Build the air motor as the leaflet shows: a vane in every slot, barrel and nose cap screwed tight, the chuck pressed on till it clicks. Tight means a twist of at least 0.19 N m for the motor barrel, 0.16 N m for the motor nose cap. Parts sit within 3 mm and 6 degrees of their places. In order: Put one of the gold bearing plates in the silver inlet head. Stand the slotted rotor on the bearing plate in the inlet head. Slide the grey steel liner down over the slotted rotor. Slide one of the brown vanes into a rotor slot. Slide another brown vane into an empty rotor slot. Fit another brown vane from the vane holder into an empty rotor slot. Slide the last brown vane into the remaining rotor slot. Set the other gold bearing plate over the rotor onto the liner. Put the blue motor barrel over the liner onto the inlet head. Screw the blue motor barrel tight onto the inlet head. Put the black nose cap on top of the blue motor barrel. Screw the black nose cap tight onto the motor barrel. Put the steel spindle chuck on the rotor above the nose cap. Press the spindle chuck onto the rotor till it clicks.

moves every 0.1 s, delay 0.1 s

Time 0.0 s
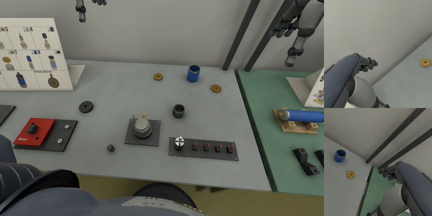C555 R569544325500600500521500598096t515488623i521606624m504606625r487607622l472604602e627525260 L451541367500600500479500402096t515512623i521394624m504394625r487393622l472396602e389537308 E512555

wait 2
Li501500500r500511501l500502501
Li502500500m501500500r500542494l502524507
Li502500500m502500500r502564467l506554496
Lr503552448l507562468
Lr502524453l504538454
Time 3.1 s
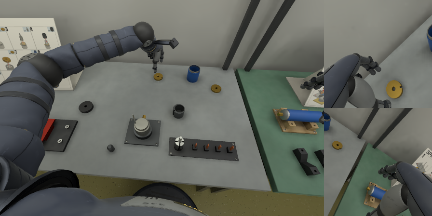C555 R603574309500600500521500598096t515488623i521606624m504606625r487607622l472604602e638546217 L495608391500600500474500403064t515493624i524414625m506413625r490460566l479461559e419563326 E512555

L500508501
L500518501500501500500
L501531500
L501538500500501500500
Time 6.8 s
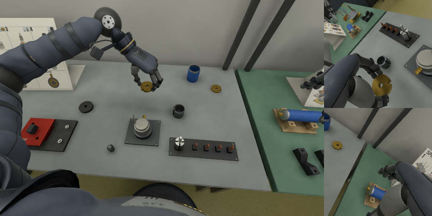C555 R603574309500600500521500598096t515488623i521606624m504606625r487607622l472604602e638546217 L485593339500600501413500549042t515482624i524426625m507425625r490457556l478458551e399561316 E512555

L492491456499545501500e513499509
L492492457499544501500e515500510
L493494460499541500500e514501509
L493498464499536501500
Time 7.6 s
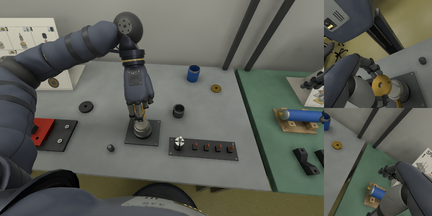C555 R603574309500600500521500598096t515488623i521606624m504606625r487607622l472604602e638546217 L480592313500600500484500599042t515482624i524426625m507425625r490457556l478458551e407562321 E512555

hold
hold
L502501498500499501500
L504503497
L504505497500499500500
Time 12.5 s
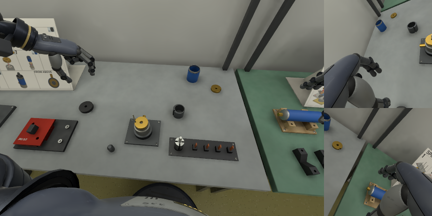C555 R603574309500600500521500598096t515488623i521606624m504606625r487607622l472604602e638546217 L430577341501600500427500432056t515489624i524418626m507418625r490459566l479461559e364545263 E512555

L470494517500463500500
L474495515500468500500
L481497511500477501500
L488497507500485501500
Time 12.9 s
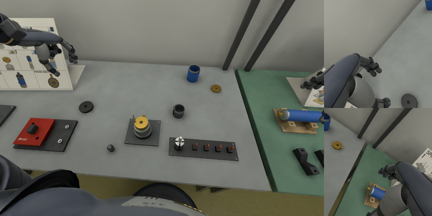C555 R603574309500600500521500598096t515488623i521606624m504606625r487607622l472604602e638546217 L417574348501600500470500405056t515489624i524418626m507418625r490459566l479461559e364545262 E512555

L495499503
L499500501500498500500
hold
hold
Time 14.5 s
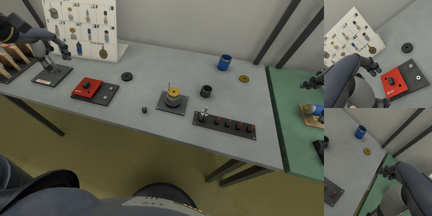C555 R603574309500600501521499598096t515488623i521606624m504606625r487607622l472604602e638546218 L415573350501600500479501402056t515489624i524418626m507418625r490459566l479461559e365545263 E512555

L502502504
hold
hold
hold
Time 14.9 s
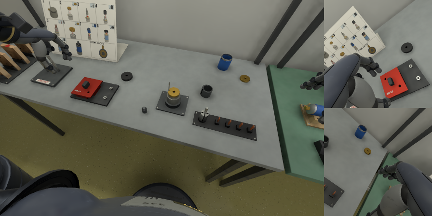C555 R603574309500600500521500598096t515488623i521606624m504606625r487607622l472604602e638546217 L415574349501600500479500402056t515489624i524418626m507418625r490459566l479461559e364545262 E512555

hold
hold
E494497
E476490
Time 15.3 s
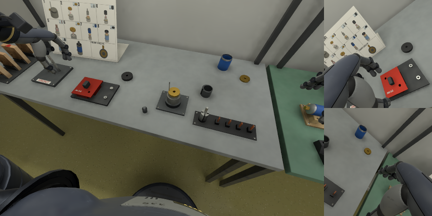C555 R603574309500600500521500598096t515488623i521606624m504606625r487607622l472604602e638546217 L415574349501600500479500402056t515489624i524418626m507418625r490459566l479461559e364545262 E512555

E456482
E448479
E461484
hold
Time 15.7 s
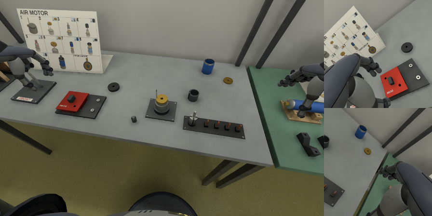C551 R589575324500600500505500600096t515488623i521606624m504606625r487607622l472604602e639548239 L397575333501600500496500400056t515489624i524418626m507418625r490459566l479461559e361546238 E502551

hold
hold
hold
hold
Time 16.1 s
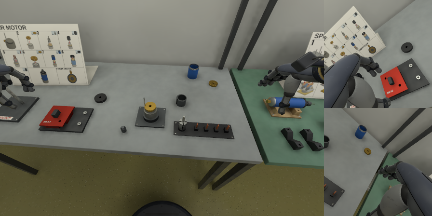C550 R585576328500600500500500600096t515488623i521606624m504606625r487607622l472604602e638548245 L392575327501600500500500400056t515489624i524418626m507418625r490459566l479461559e361547231 E500550

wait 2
Rr500499500
Ri501500500m501500500r500480501l501492504
Ri502500500m502500500r501448487l503463506
Rr502437457l507439486
Ri502500500r502457447l506446461
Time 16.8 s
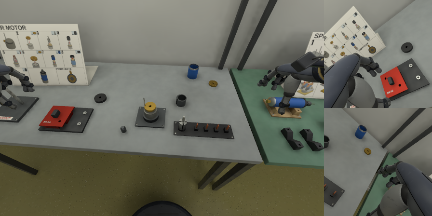C550 R585576328500600500500500600096t515488623i523605624m506606625r488555608l474566608e638548245 L392575327501600500500500400056t515489624i524418626m507418625r490459566l479461559e361547231 E500550

Rr502485460l505472455
Rr501499486l501496473
Rr500500498l500500491
Rr500500498
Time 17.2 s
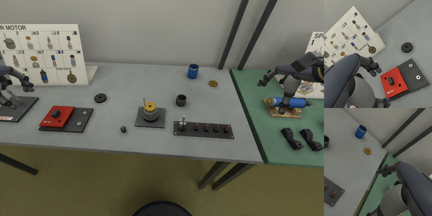C550 R585576328500600500500500600096t515488623i524605624m506606625r490540569l479539564e638548245 L392575327501600500500500400056t515489624i524418626m507418625r490459566l479461559e361547231 E500550

R498500500500500501500l500500498
R494501500499500503500
R487502501499500506500r500500498l500500498
R480503501498501510500l500500498
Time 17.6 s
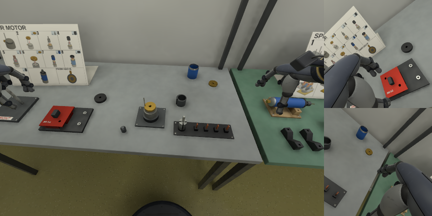C550 R582576328495600499500501600096t515488623i524605624m506606625r490540567l479539562e638548247 L392575327501600500500500400056t515489624i524418626m507418625r490459566l479461559e361547231 E500550

R473504500497501514500
R467504500496501518500
R461503499494502521500
R456501497492504524500
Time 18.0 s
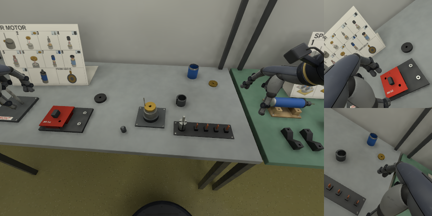C550 R567578328470595493501507600096t515488623i524605624m506606625r490540566l478539560e637548251 L392575327501600500500500400056t515489624i524418626m507418625r490459566l479461559e361547231 E500550

R452499495489505527500
R449496493486506530500e496499513
R447493492483508533500e496500515
R446488492479509535500e495501517
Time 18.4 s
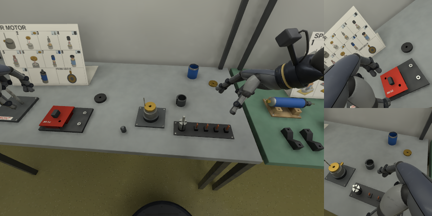C550 R543575325432571481503528596096t515488623i524605624m506606625r490540566l478539560e636548257 L392575327501600500500500400056t515489624i524418626m507418625r490459566l479461559e361547231 E500550

R446485492474511536500e494503520
R449481494468513537500e493502520
R453479496463514538500e492504521
R459477501459515537500e492506521
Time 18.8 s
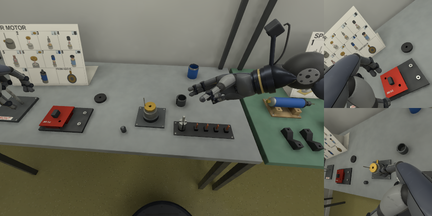C550 R520565322404514477493567574096t515488623i524605624m506606625r490540566l478539560e633549266 L392575327501600500500500400056t515489624i524418626m507418625r490459566l479461559e361547231 E500550

R464479506455516537500e490506523
R470483512450517536500e488507523
R475489518446518535500e488507523
R480494524443518534500
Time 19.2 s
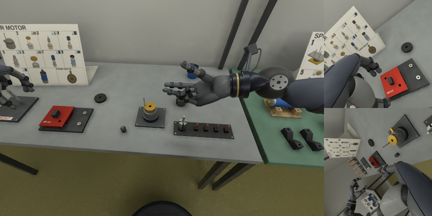C550 R507555328411457514460590519096t515488623i524605624m506606625r490540566l478539560e628552276 L392575327501600500500500400056t515489624i524418626m507418625r490459566l479461559e361547231 E500550

R486499528443519533500
R491503532443520534500
R497505533445521535500e484513520
R503505533449522535500e484513518
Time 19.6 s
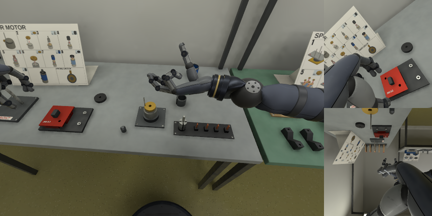C550 R504556344449459575419552473096t515488623i524605624m506606625r490540566l478539560e622556285 L392575327501600500500500400056t515489624i524418626m507418625r490459566l479461559e361547231 E500550

R507505531453523535500e484512517
R509509527456523534500e484513516
R511513522458523534500e485513514
R512519515459523533500e484512513
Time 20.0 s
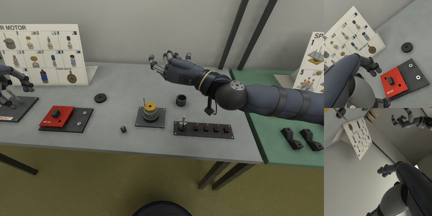C550 R509562357490505599401488491096t515488623i524605624m506606625r490540566l478539560e615562292 L392575327501600500500500400056t515489624i524418626m507418625r490459566l479461559e361547231 E500550

R511523509461523532500e485513512
R510526503463524530500e483514512
R509527497465525528500e484514511
R509528492467525525500e486514509
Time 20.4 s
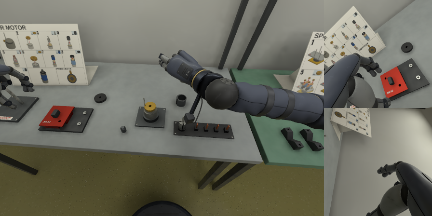C550 R514576358508559581421454541096t515488623i524605624m506606625r490540566l478539560e609567297 L392575327501600500500500400056t515489624i524418626m507418625r490459566l479461559e361547231 E500550

R508528488470524523500e486512508
R507526484472524520500e486511508
R506523482475523516500e487512507
R506520481477522513500e487511506
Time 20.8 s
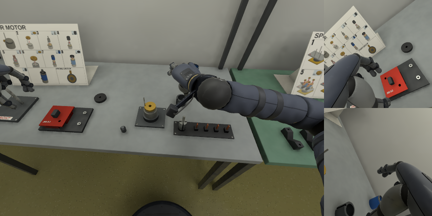C550 R517588350507589546457462582096t515488623i524605624m506606625r490540566l478539560e603573300 L392575327501600500500500400056t515489624i524418626m507418625r490459566l479461559e361547231 E500550

R506517480479521511500e489510505
R505515480482519509500e489508505
R505513481484517506500
R505510482486515504500
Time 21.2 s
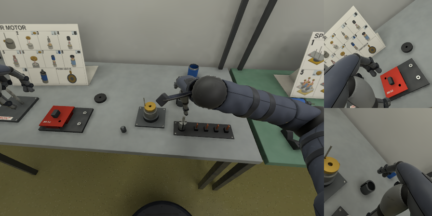C550 R519596340503598518487483598096t515488623i524605624m506606625r490540566l478539560e599577302 L392575327501600500500500400056t515489624i524418626m507418625r490459566l479461559e361547231 E500550

R504508484489513503500
R504506487491511502500
R504504489493509502500
R503503492495506501500
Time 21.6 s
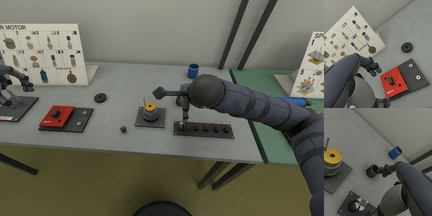C550 R521599334500600503505497600096t515488623i524605624m506606625r490540566l478539560e596580302 L392575327501600500500500400056t515489624i524418626m507418625r490459566l479461559e361547231 E500550

R502502495496504500500
hold
hold
R500500500
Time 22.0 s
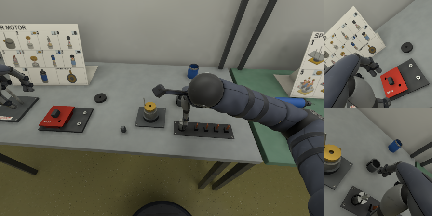C550 R521599332500600500508500600096t515488623i524605624m506606625r490540566l478539560e595580303 L392575327501600500500500400056t515489624i524418626m507418625r490459566l479461559e361547231 E500550

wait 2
R500501500t500507501i500489501m500492500e503494501
R500502500t500512501i500485501m500488500e504491501
R500503500t500512501i500487500m500488500e504491501
R500504500t500513500i500489500m500488500e504494500
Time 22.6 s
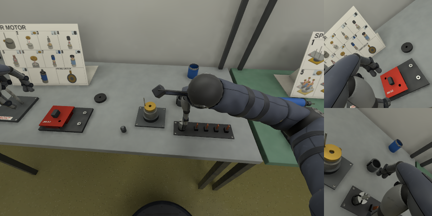C550 R521600332500600500508500600083t515497624i524593626m506597625r490540566l478539560e596577303 L392575327501600500500500400056t515489624i524418626m507418625r490459566l479461559e361547231 E500550

R500506500t500512500i500488500m500488500e505497499
R500508499t500513500i500489500m500488500e504496499
R500509499t500505500i500495500m500494500e504496499
R501510500t500504500i500498500m500495500e503496499
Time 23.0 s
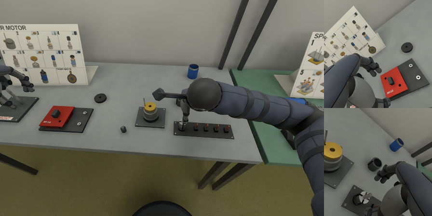C550 R521603332500600500508500600055t515511624i524579625m506583625r490540566l478539560e597576303 L392576327501600500500500400056t515489624i524418626m507418625r490459566l479461559e361547231 E500550

R501511500t500503500m500496500
R500511500t500508499i499495499m500496499l501500499
R500511500t500502500i500499500m501498500
R500511500t500508499i500496500m500495499r500500499
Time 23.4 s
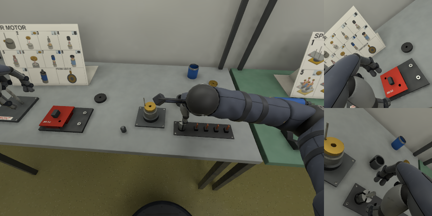C550 R521608332500600500508500600046t515517624i523577625m506578625r490540566l479539560e599577302 L392575327501600500500500400056t515489624i524418626m507418625r490459566l479461559e361547231 E500550

R500511500t500498500i500502500m500500501r500501500
R500511499m500501500
R500511500r500500501
R500511500
